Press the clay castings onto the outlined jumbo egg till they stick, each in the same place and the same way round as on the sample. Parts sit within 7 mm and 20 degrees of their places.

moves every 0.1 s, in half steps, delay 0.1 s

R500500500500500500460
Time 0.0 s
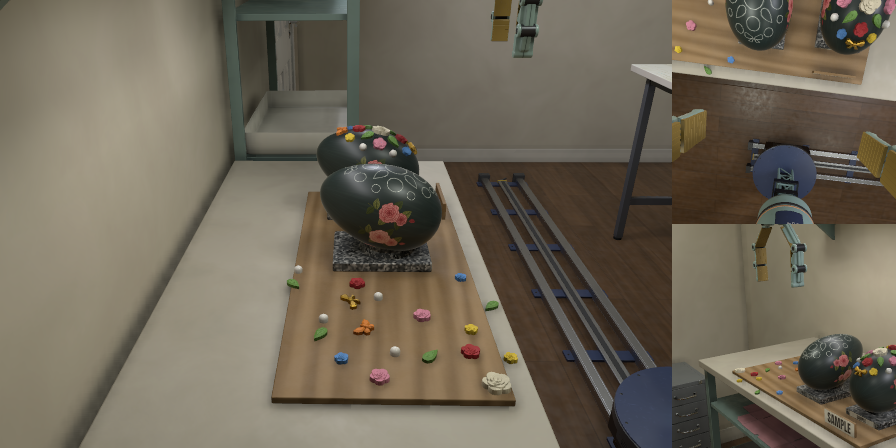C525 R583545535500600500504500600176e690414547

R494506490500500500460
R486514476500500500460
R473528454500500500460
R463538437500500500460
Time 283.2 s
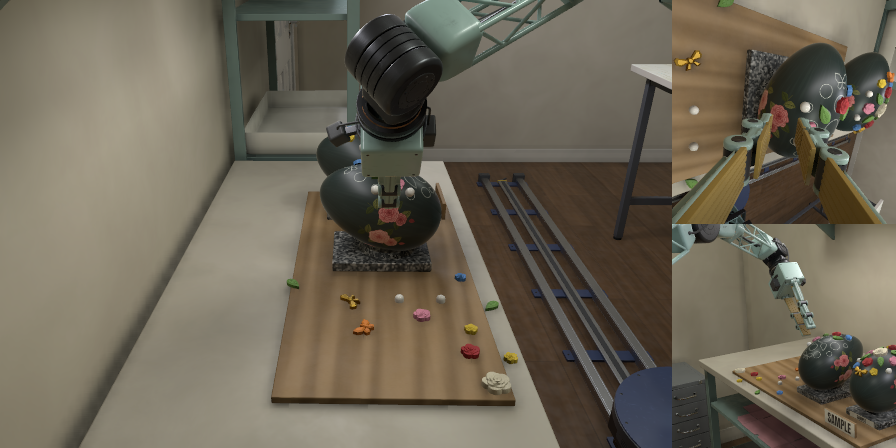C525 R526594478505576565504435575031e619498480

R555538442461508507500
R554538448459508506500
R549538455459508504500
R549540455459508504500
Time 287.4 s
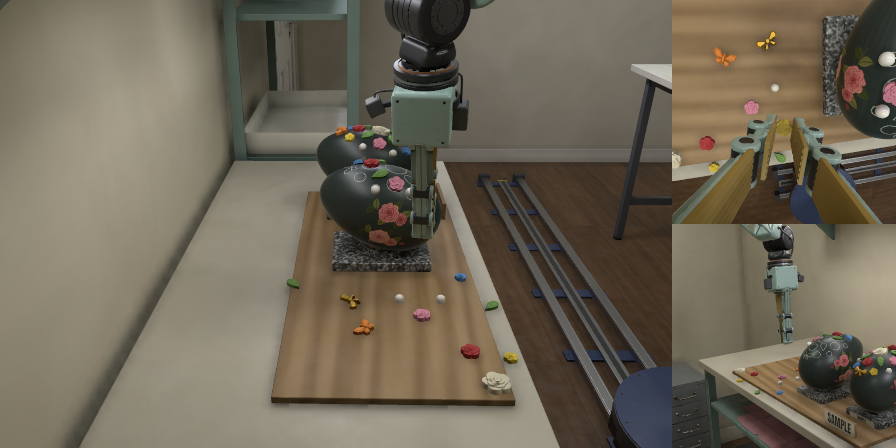C525 R533598472508598520524478595020e626472500

R434448570525502496500
R434452573524502495500
R437460577521502496500
R441470577520500498500
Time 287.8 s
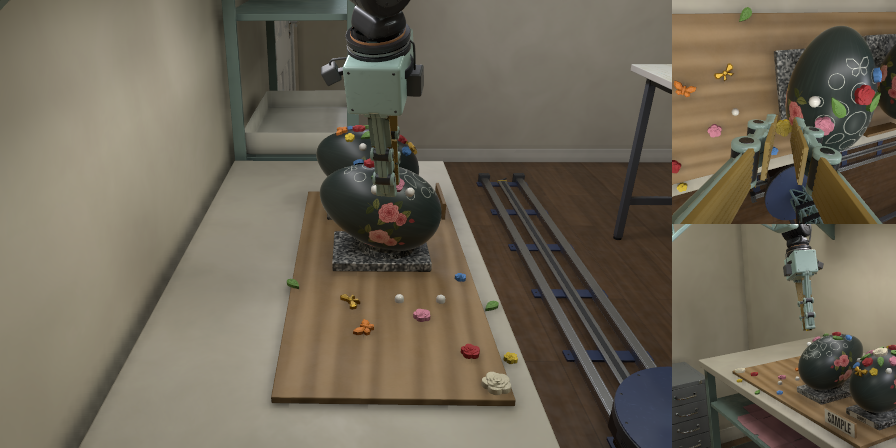C525 R519587487512593534524464590020e616485502

R454490571517500498500
R470510556512500500500
R484522539509500501500
R497522521
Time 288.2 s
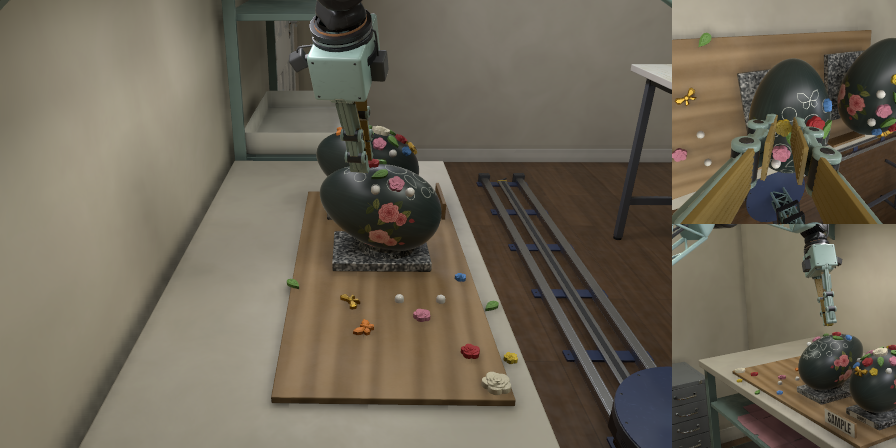C525 R511585501514590541524456587020e610494505

R502514508
R502506501
hold
hold
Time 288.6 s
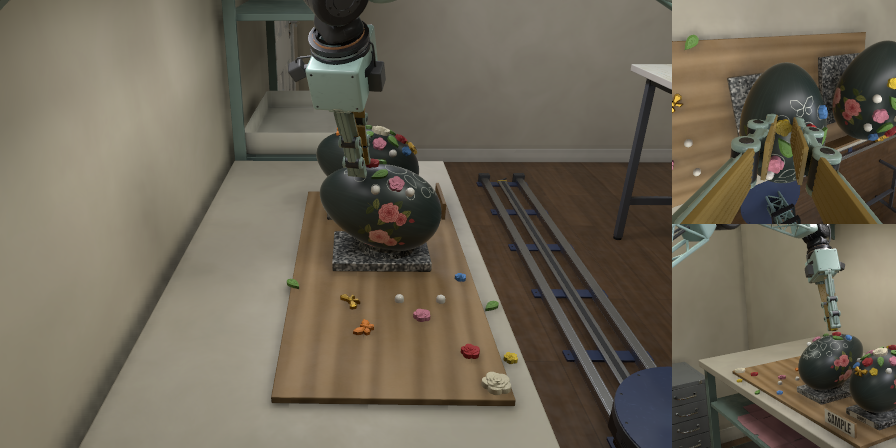C525 R511588503513589543524455586020e610493505

R500506504
R500514507500498500500
R500516507
R502510504
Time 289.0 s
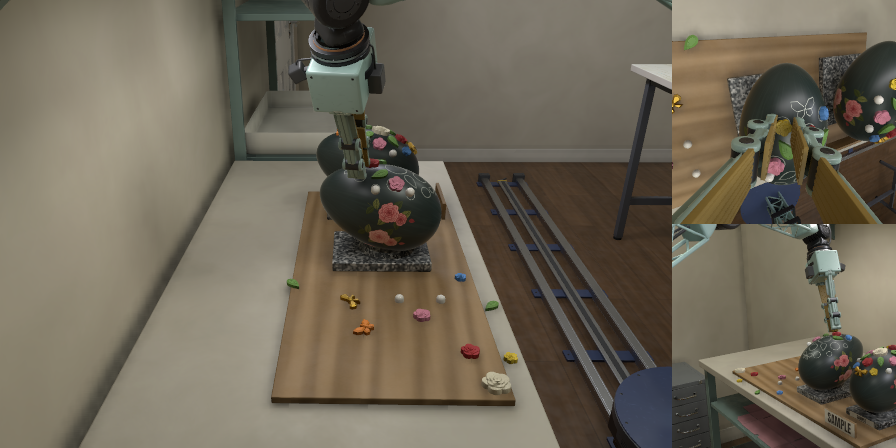C525 R511590504513589543524455586020e610493506

R501506503
R501504503
R501504503
R502504501
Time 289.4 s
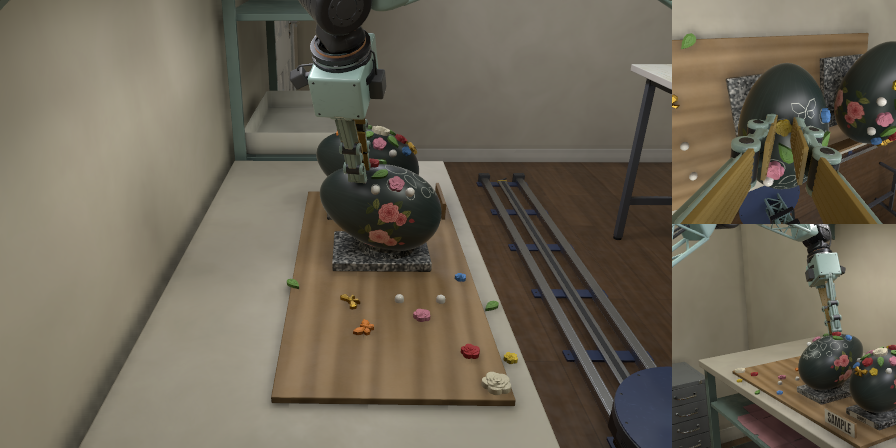C525 R511591504513589543524455586020e610493506

hold
hold
hold
R500500500
R500500500498500499510
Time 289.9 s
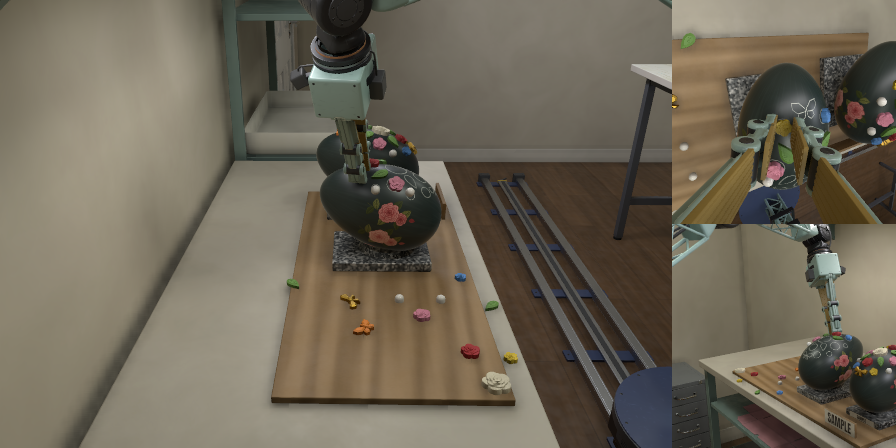C525 R511591504513589543524455586020e610493506

R500498500
hold
hold
hold
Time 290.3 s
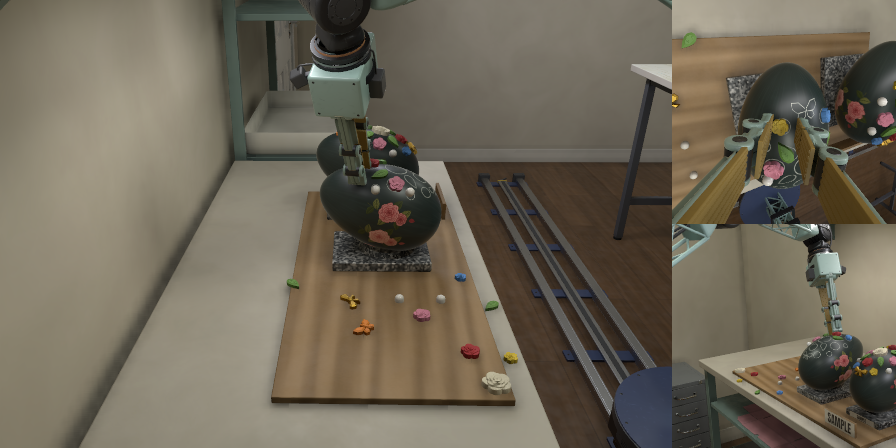C525 R511591504513590543524455586030e610493506

R500500500500500500492
hold
hold
hold
hold
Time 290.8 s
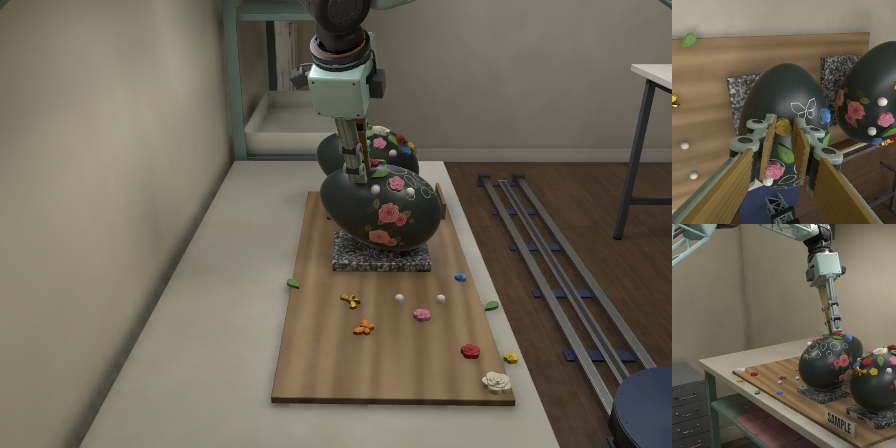C525 R511591504513590543524456586022e610493506

hold
R500498500
hold
R500496500
hold
R500498500
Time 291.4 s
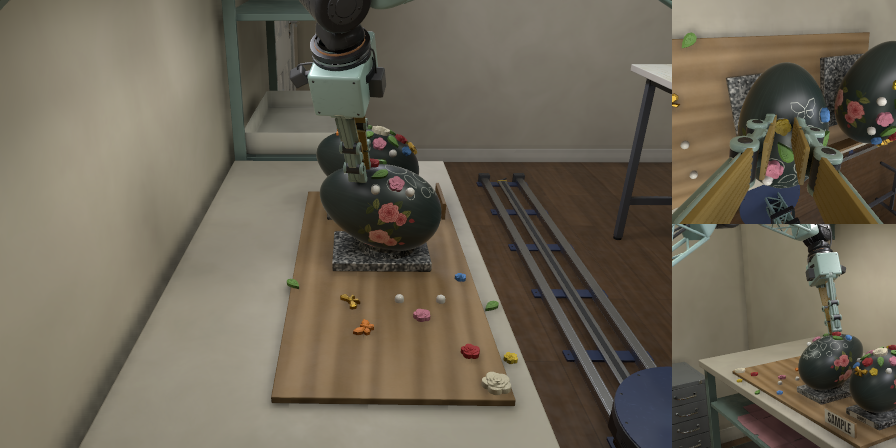C525 R511590504513590543524456586022e610492506

hold
R500498500
hold
hold
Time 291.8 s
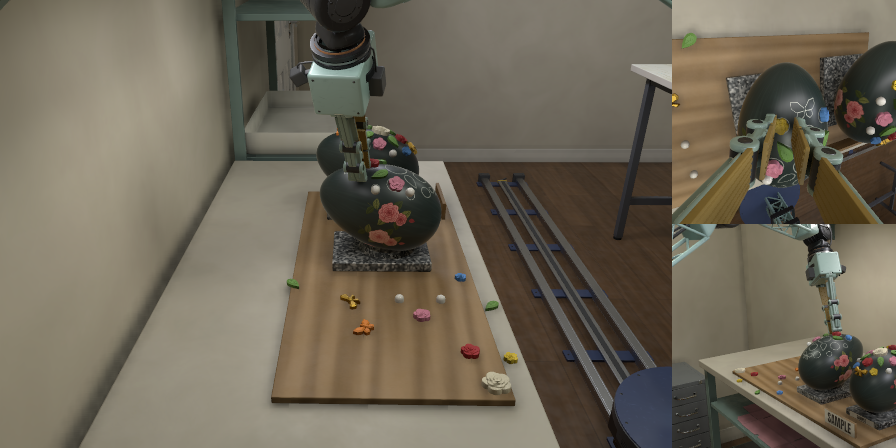C525 R511590504513590543524456586022e610492506

hold
hold
R500502500
hold
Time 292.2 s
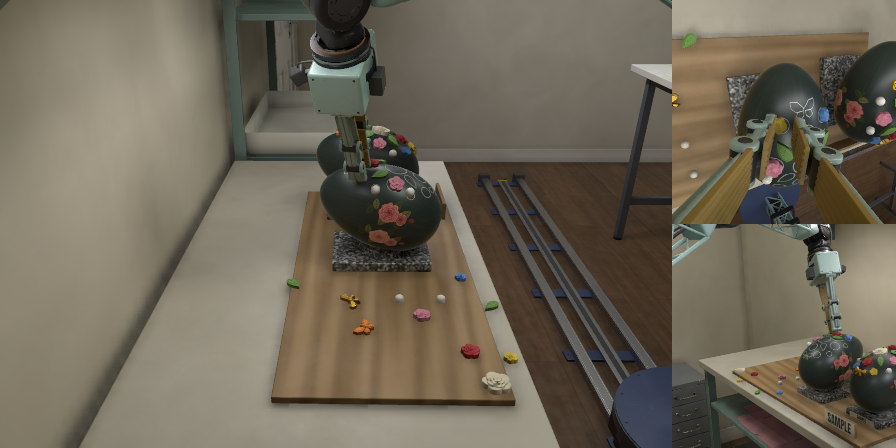C525 R511590504513590543524456586022e610492506

R500504500
hold
hold
R501502503
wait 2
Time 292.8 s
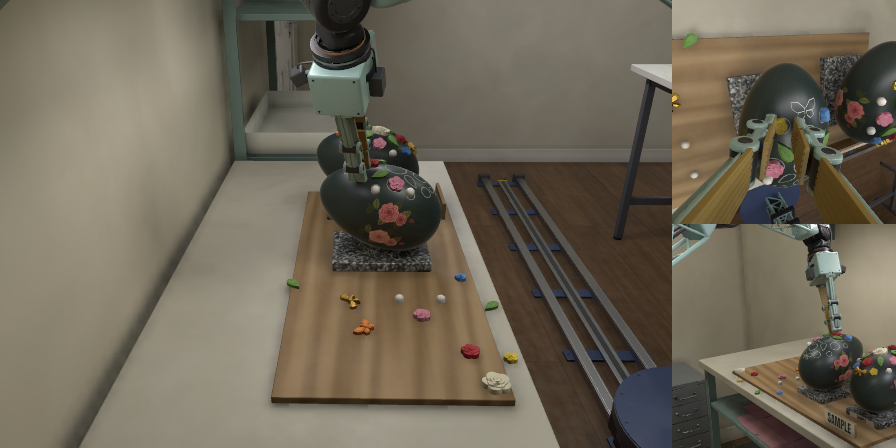C525 R511590504513590542524456586022e610492506

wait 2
R500500500
hold
R500500500503500499505
hold
R498502499500500500500
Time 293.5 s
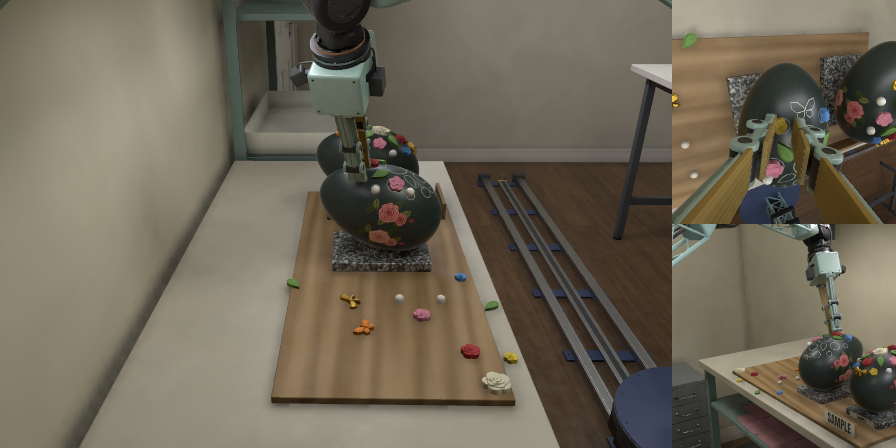C525 R511590504513589543523455586026e610493506

hold
hold
R501500498
hold
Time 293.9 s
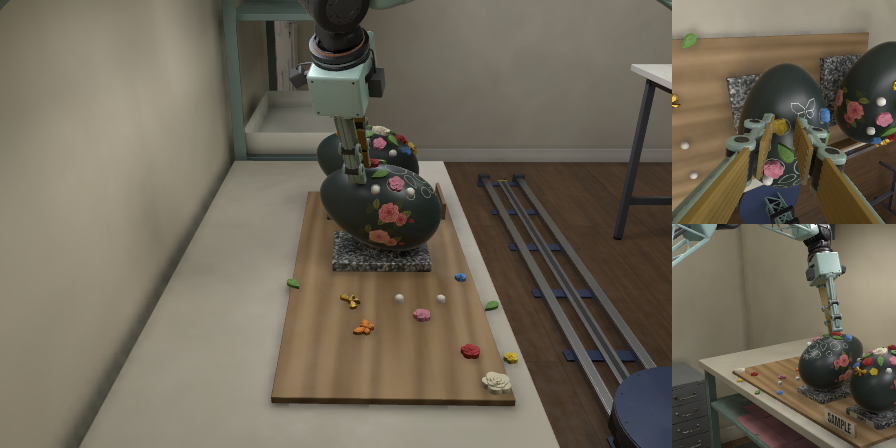C525 R511590504513589543523455586027e610493506

hold
R500502500
hold
hold
hold
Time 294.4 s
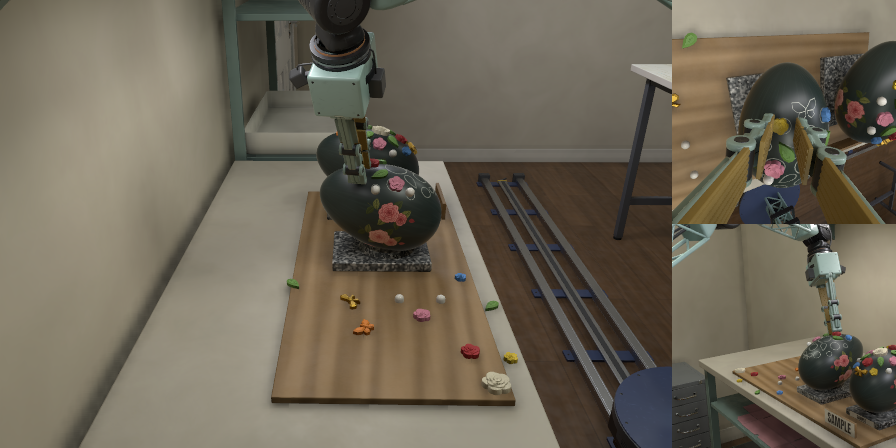C525 R511591504513589543523455586027e610493506

R500498500
hold
R498498499
hold
R500500500
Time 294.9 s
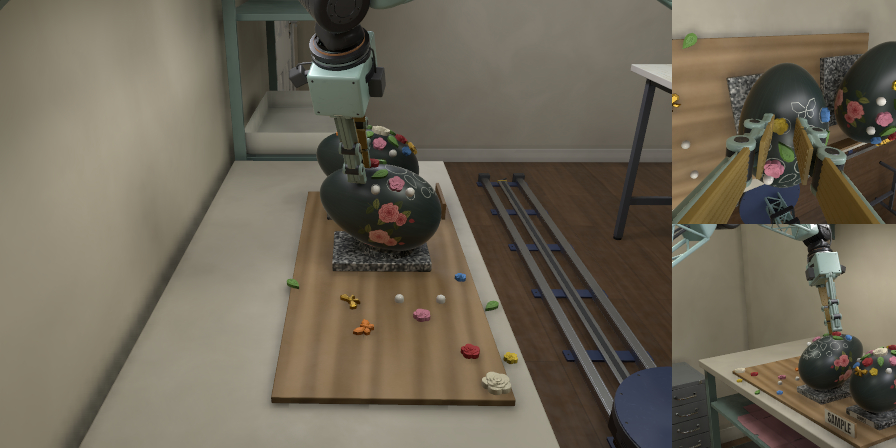C525 R511590504513589543523455586027e610493506

hold
hold
hold
R498484492
R496470479500498500508
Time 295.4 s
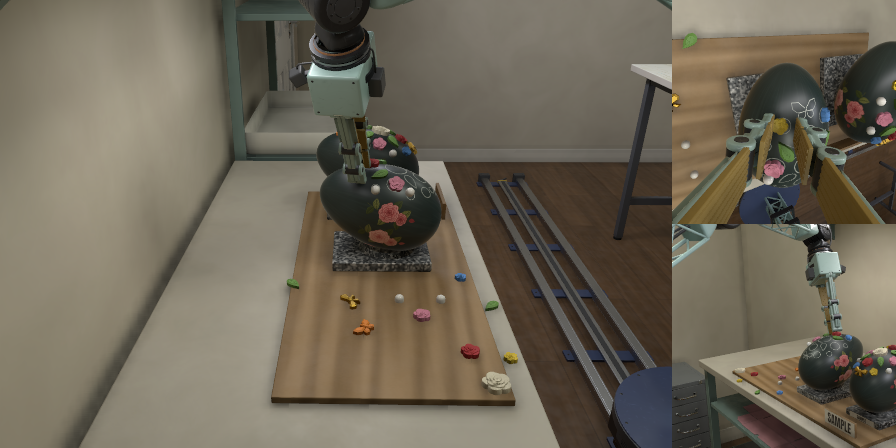C525 R511590504513589543523455586027e610493506

R495472453495490497500
R496490431489478491500
R498522416482462487500
R504548410476448486500
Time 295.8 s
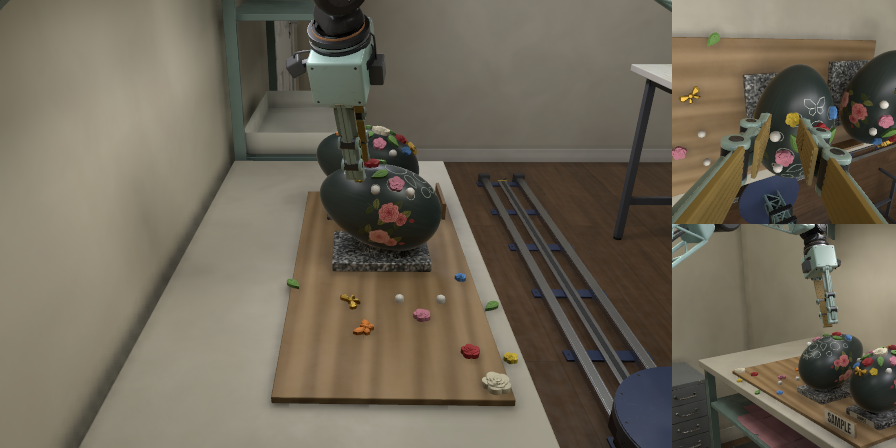C525 R510586492512591539511460591035e610496501

R505560412473442487500
R505560420472440488500
R504560426471438490500
R506560430470438492500
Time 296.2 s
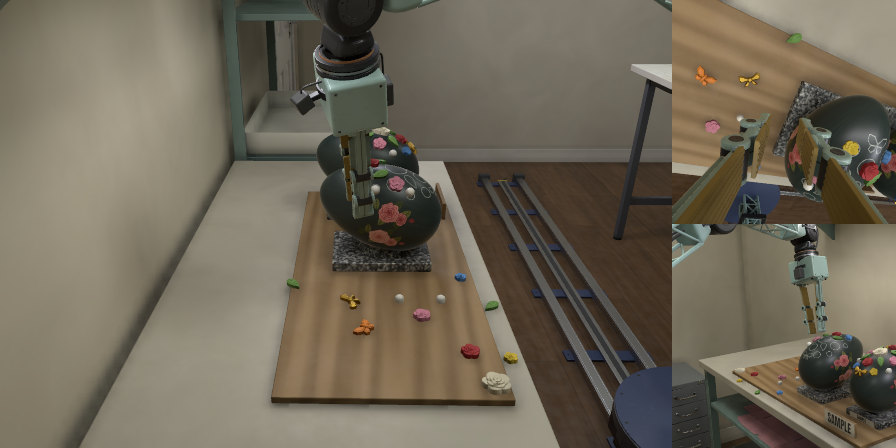C525 R511598474508596526468477592035e612496497

R506566430471438495500
R505572431471438497500
R504574433474442501500
R503576439477448503500
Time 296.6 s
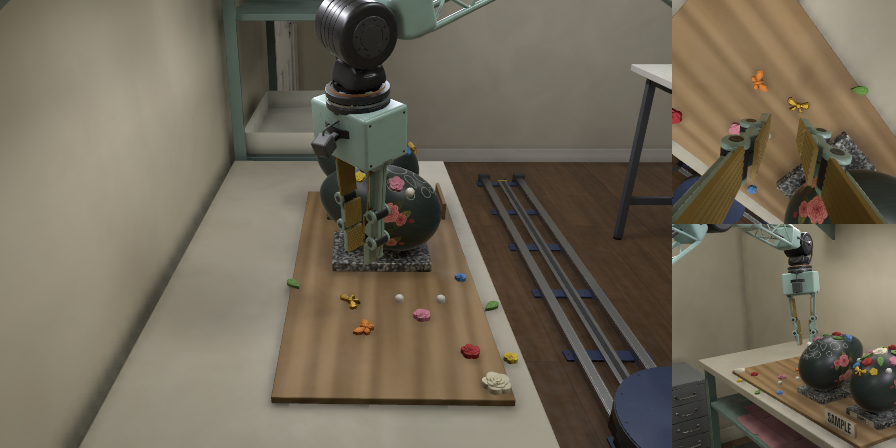C525 R512612459504599511429495570035e613495495

R504572454482462503500
R503564471486474504500
R501546487491486504500
R500530496495496501500
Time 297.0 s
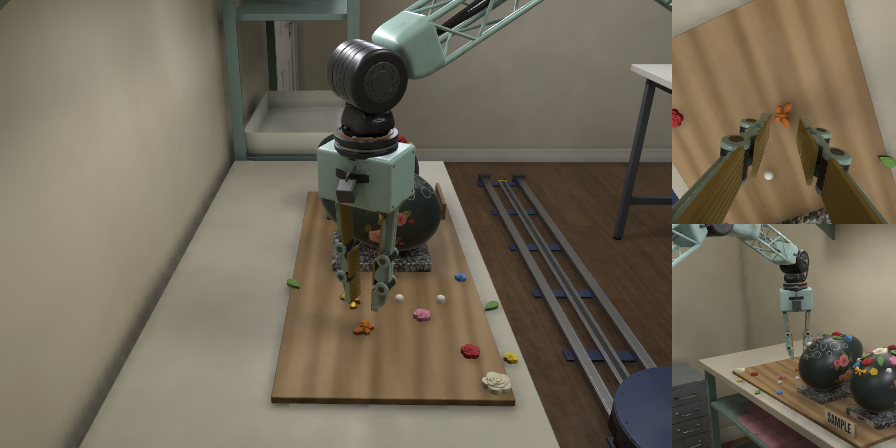C525 R513628450500600501413500549035e612498494

R502516501
hold
R500500500
hold
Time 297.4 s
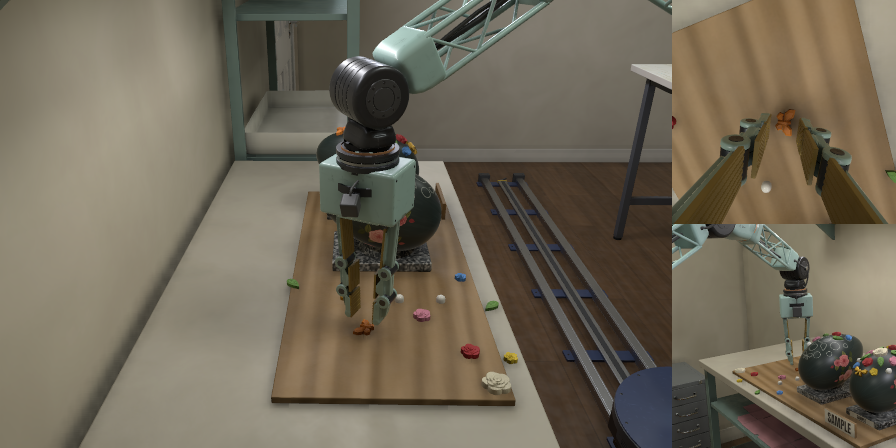C525 R513630450500600500413500549035e612499494

hold
hold
R500512500
R499524502
R499528502
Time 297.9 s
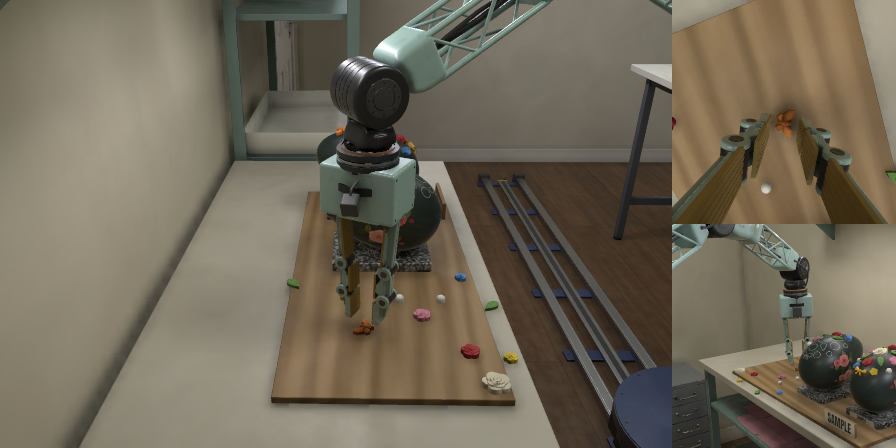C525 R513631450500600500413500549035e611500494

R500522500
R500516500
R500512500
hold
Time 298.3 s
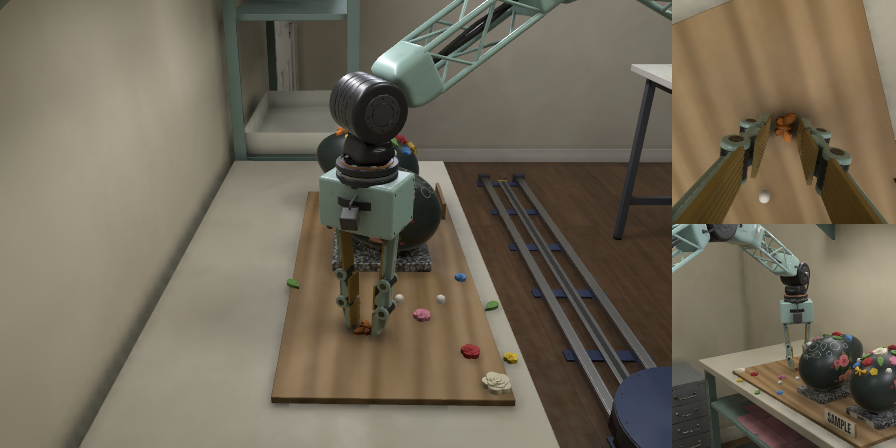C525 R513636450501600500413500549035e610502494

hold
R500498500499500502485
R500500500
hold
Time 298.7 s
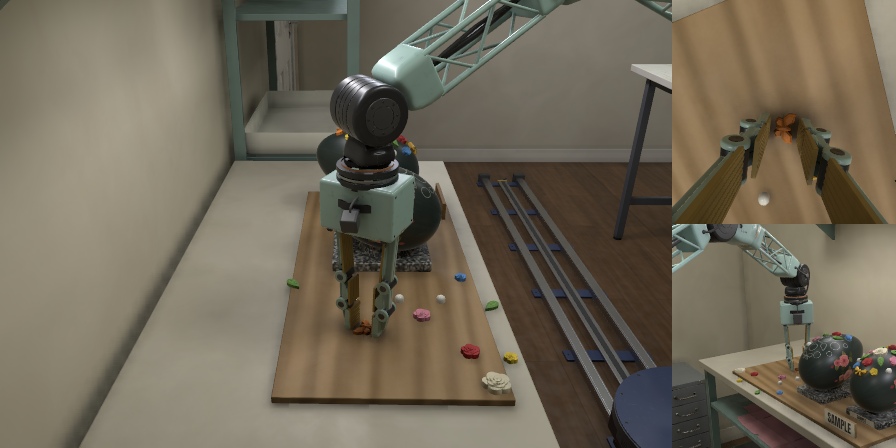C525 R513636450500600500413500549035e611501494

hold
R500498500
R500482500
R500460500501500498494
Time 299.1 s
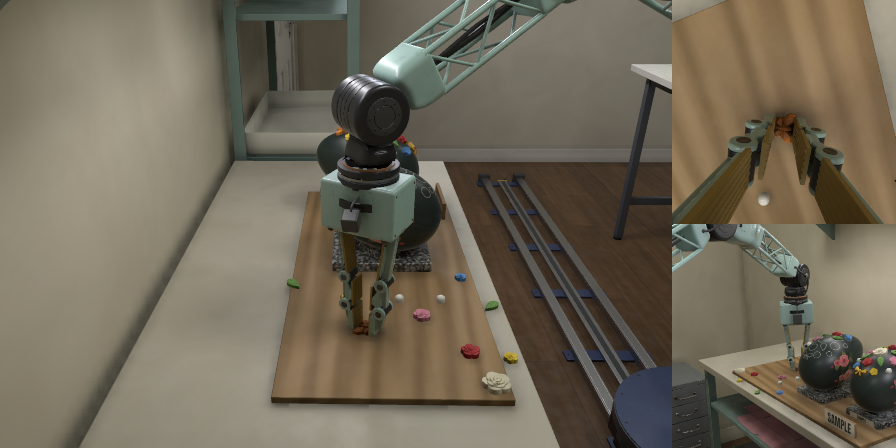C525 R513636450500600500413500549024e611500494

R500430504499498497500
R498412511499494497500
R497398526497490494500
R495398541496490491500
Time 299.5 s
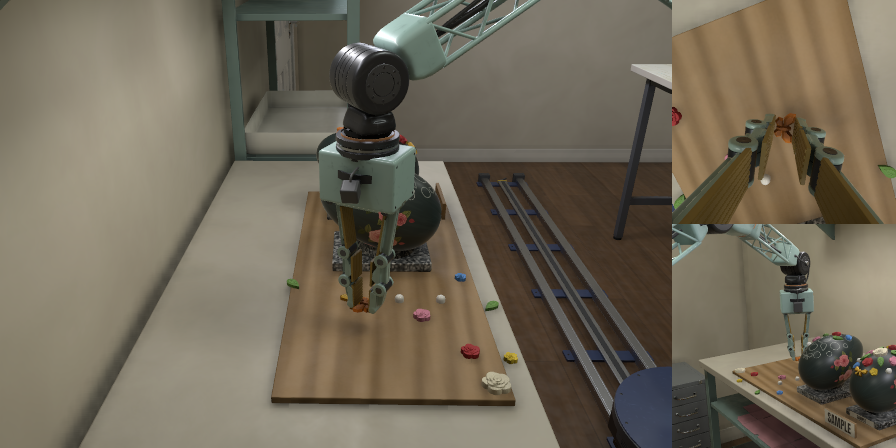C525 R513619452500600499412501547024e614492497

R493404556498488487500
R493410563496486486500
R491418576496484486500
R490426585495484488500
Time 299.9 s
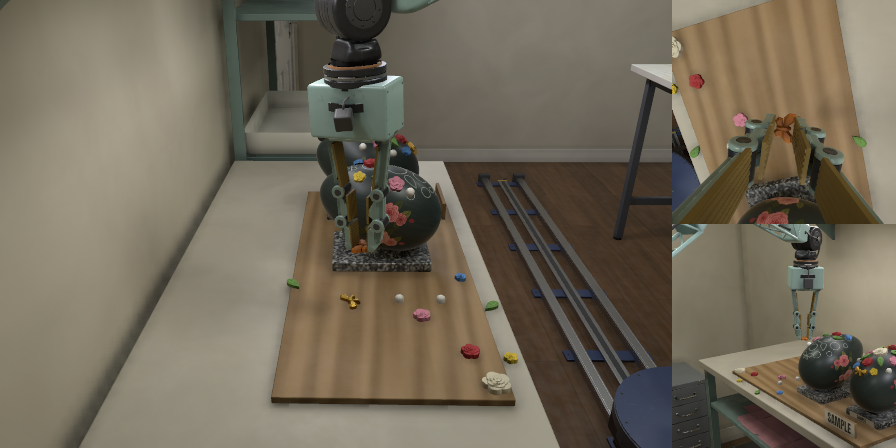C525 R511599464507600497408508538024e613487507

R490438593494484487500
R489452602494484487500
R488466609494484487500
R488478611495484488500
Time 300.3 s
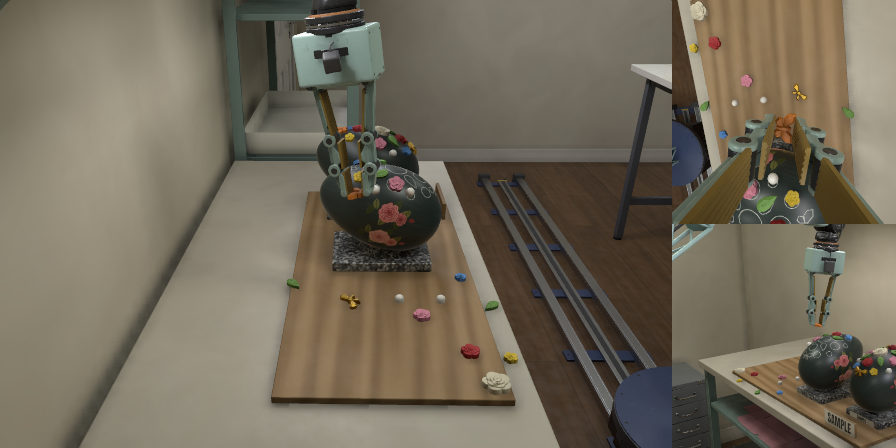C525 R509586485515599493405517526024e609487521

R487494610497486489500
R487506606496488491500
R488512592498490492500
R490516573500494496500
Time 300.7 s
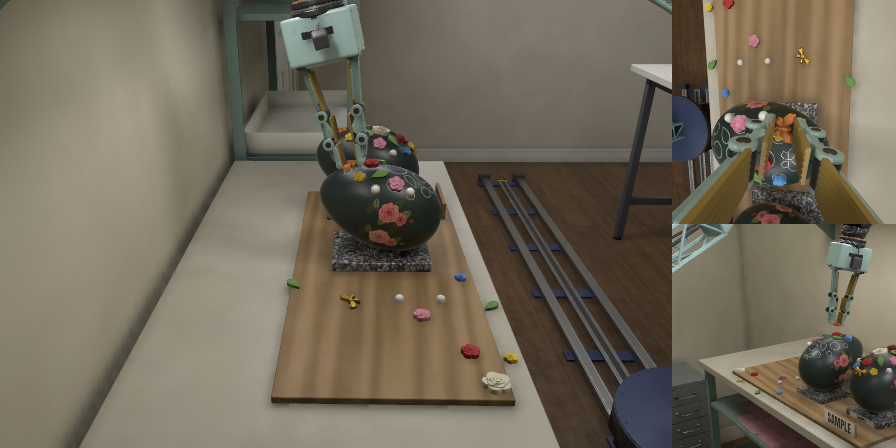C525 R506584508522597490404524515024e603493534

R493518544501496498500
R498514524
R499510509
hold
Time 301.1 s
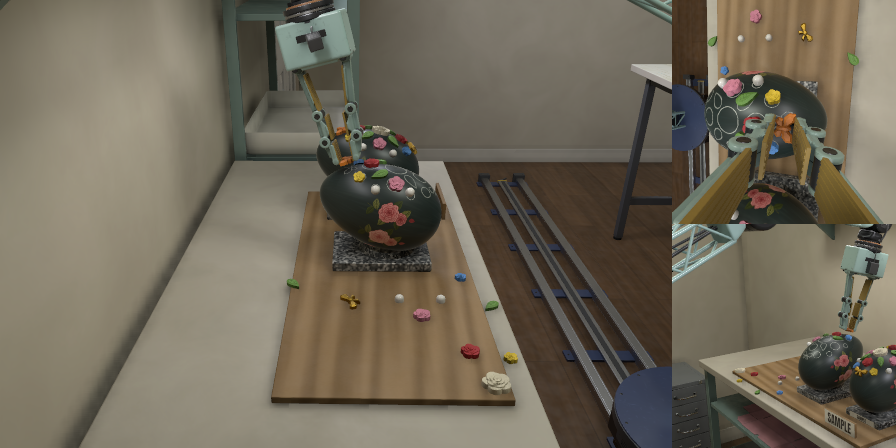C525 R505588517524596490404526513024e602495538

hold
R501506498
R503510499
R503510499
